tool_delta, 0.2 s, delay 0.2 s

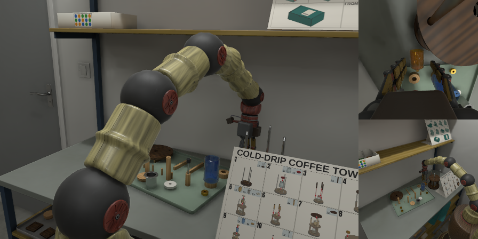R 266 484 1030, -5 100 -6, -60 -8 -80, 73. Base. Camera 1397, 1 28 96, 100 -2 0

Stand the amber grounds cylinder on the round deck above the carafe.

R499497530 B500500500
